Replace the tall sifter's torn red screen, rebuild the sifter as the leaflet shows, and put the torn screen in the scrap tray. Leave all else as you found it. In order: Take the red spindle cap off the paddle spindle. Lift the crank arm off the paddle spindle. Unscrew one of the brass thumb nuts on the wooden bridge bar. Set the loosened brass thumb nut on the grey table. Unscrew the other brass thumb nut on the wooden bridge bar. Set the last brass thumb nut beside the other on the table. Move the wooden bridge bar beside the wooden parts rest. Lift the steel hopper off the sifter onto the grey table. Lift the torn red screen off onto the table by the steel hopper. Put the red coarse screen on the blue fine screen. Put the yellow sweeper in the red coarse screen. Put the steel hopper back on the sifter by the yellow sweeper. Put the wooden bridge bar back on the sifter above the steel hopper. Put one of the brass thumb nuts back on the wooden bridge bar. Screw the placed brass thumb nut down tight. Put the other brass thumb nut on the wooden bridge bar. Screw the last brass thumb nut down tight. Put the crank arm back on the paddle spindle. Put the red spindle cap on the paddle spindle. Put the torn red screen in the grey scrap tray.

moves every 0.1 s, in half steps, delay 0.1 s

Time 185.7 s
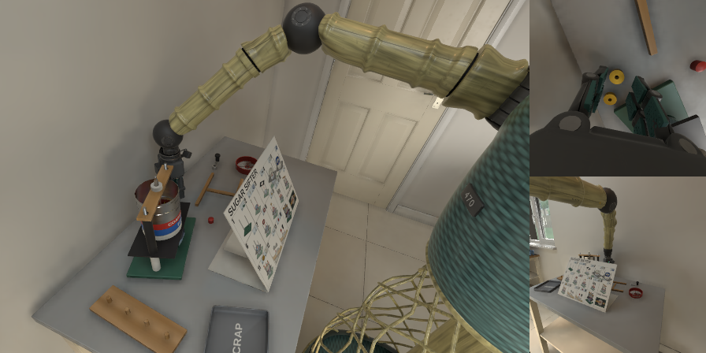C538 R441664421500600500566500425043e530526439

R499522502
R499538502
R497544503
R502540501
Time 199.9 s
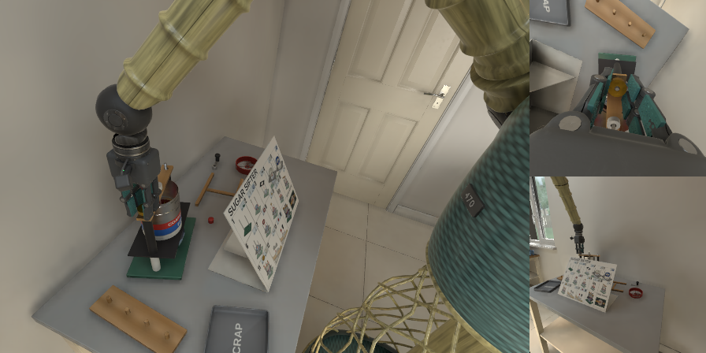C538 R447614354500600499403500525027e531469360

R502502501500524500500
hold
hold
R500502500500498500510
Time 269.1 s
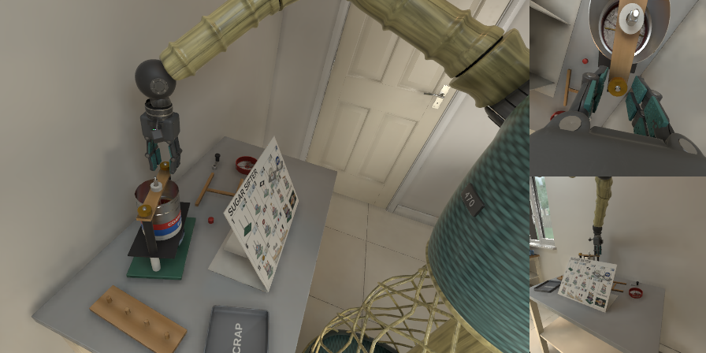C538 R446616398500600500400500507042e538491438

R502458501e513480506
R502446507500500500496e519476513
R505454523e521480520
R512474540e523488527
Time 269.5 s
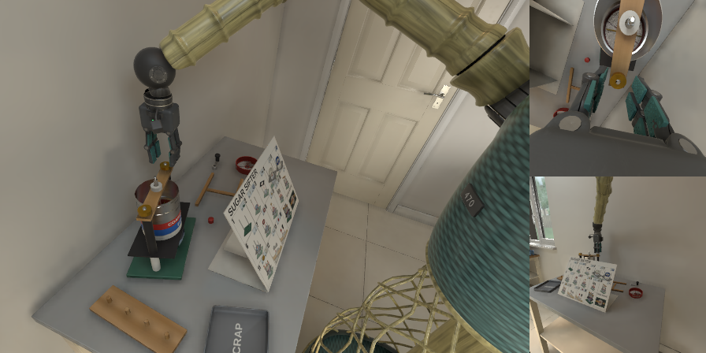C538 R446610398500600500400500507042e540486439

R515504562e525502538
R519528582e525516546
R523550594e523528550
R525564601e523538552
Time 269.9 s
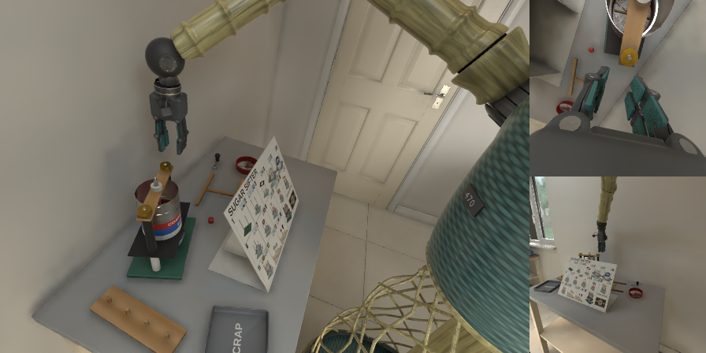C538 R449607411500600500400500507038e546486447

R526570599502498501500e523544552
R525574597
R525578597
R523578594e518554542
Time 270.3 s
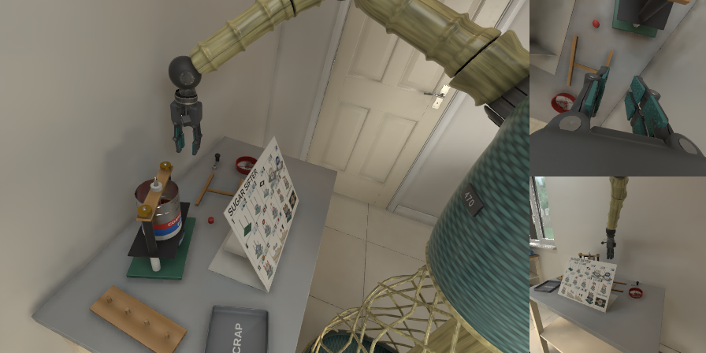C538 R455622433500600500400500506038e551496458

R523578594e520558542
R525580595e517560537
R525580595e516560533
R526580593e517562531
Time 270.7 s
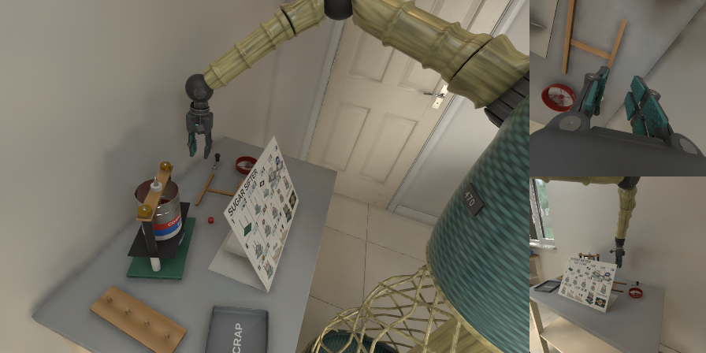C538 R460640454500600500400500506038e554508467

R523576590e516560527
R520572585e512560521
R518560571e513550517
R515546556e508544513
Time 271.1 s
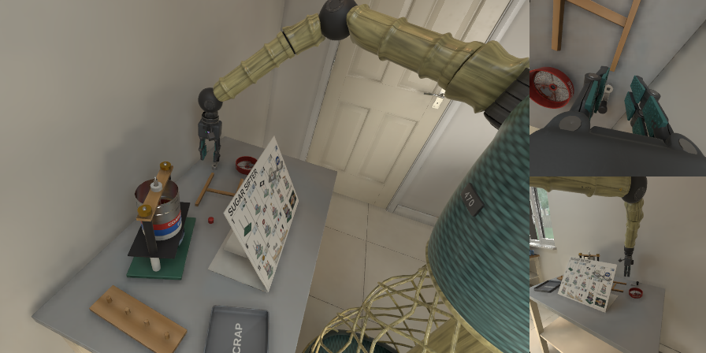C538 R465657473500600500400500506038e558522473

R510530539
R505518523
R501506509
hold
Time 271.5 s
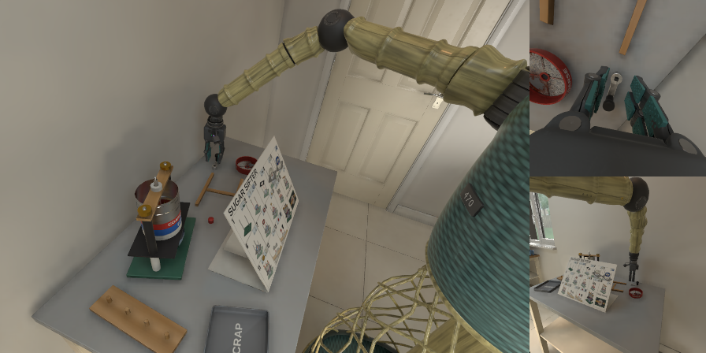C538 R467664483500600500400500506038e559529475

hold
hold
R501498498
hold
R501498498
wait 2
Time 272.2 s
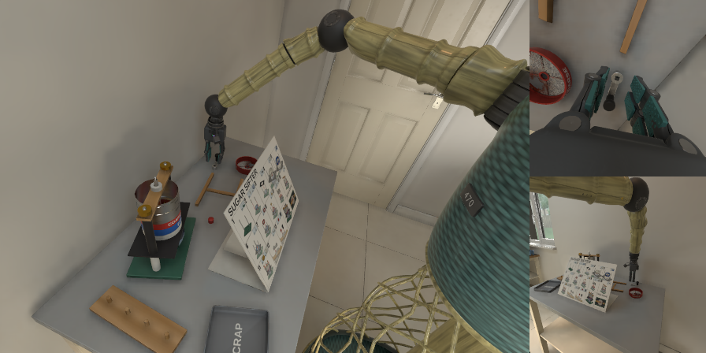C538 R467665483500600500400500506038e559529475

R500508500
R500520500500502500500
R500536500
R499546502500502500500
R502542501
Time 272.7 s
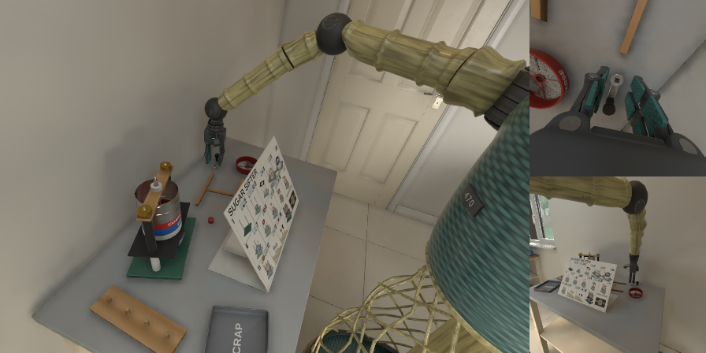C538 R467668483500600500400500507038e558532474

R502528501
R500512500e502514501
hold
hold
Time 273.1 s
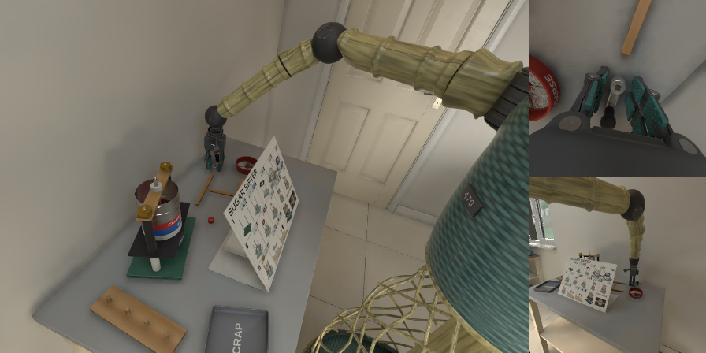C538 R467676484500600500400500508038e557537472

R503500499502500501462
hold
R501498498500500500500
hold
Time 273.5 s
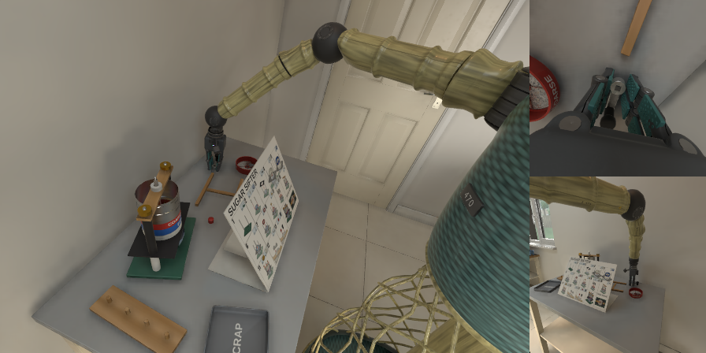C538 R467676484500600500400500507021e557537473

hold
R500498500
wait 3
R501488498
R501474498
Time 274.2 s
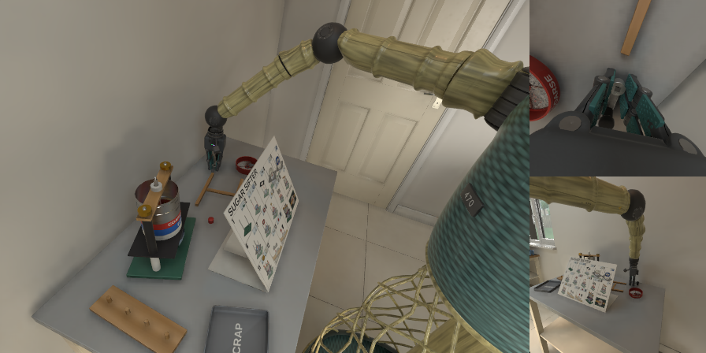C538 R467676484500600500400500508020e557537473

R499452496
R497432489
R495410471500498500500e514434509
R492398453499496497500e513428504
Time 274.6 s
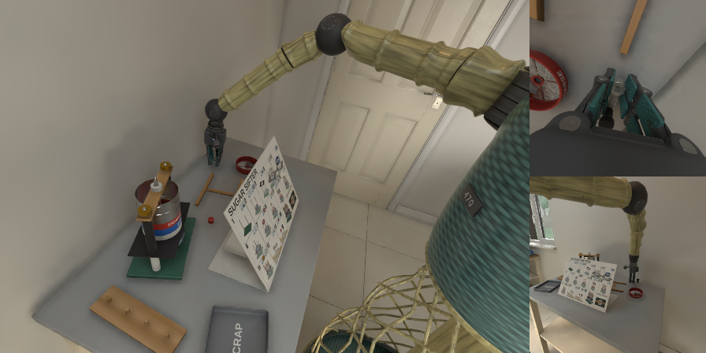C538 R467667483499600500400499508020e558529474

R488396435499496497500e506422494
R485400419e499424485
R482408408501496498500e492432478
R480412403e488436473
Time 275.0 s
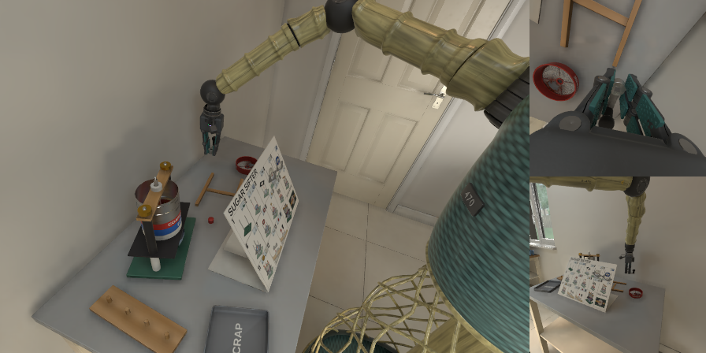C538 R465645470499600500400499506020e560513473

R481420399499496497500e484440467
R480424394498496499500e480444464
R480428390e480446460
R480432390500496500500e477452456
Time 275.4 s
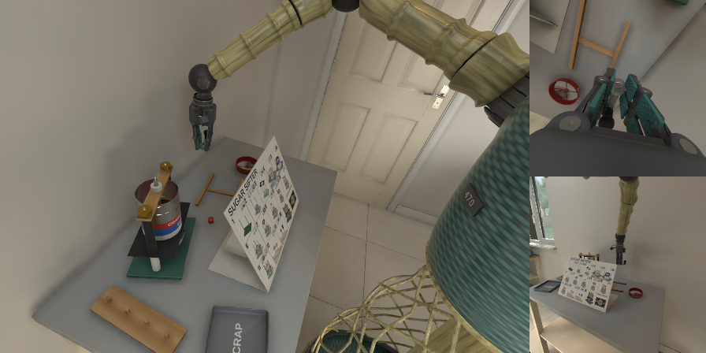C538 R461628449500600500400500503020e557499467

R478434387e473456453
R478438387499496497500e473458449
R479442386e472464446
R480444384500496500500e470466444
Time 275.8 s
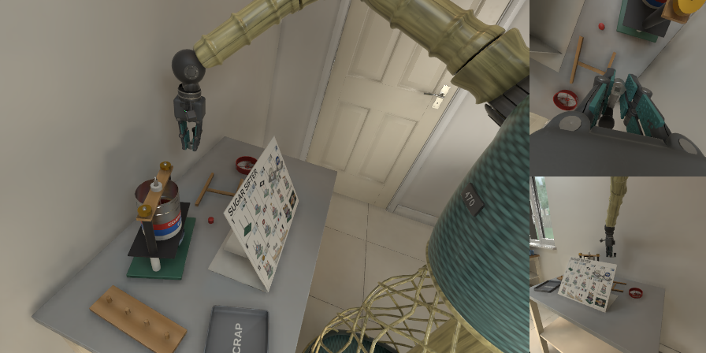C538 R456614426500600500400500500020e552489456

R478446383e469468441
R480450384500496500500e470472439
R479454386e470476437
R479458392498498499500e470480437
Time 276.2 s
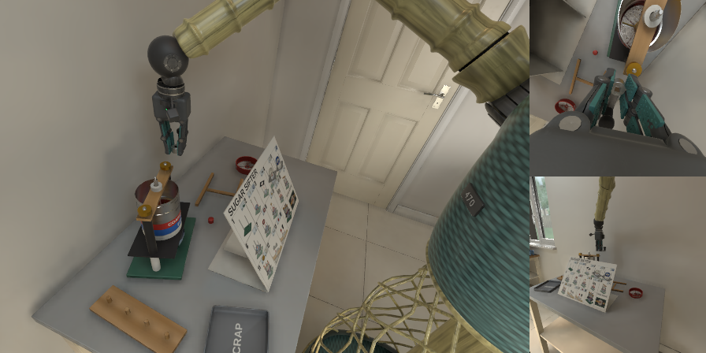C538 R452603401500600501400500498020e545482444

R482468408498498499500e475486448
R487474426e480490458
R491484451500498500500e488494473
R495490471
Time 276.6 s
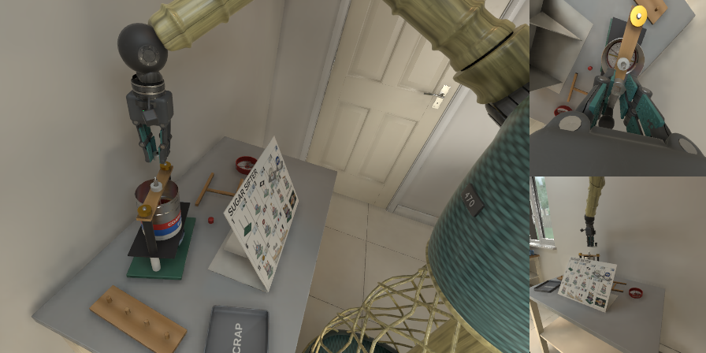C538 R448595380500600500400500496020e540478432

R498496487
hold
hold
hold
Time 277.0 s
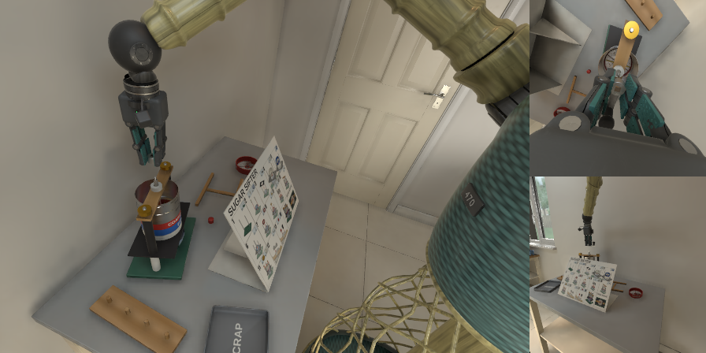C538 R447594376500600500400500496020e539478429

hold
R500500500
hold
R499500502
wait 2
R503500499
R503502499
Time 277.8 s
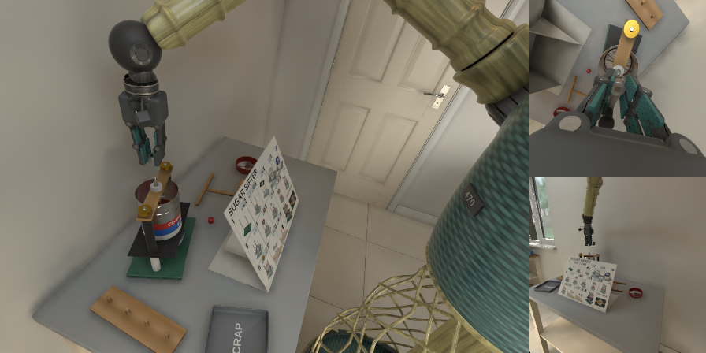C538 R447594377500600500400500496020e538478429

R500508500500498500500
R498518499500496500500
R498536499500494500500
R499546497499492502500
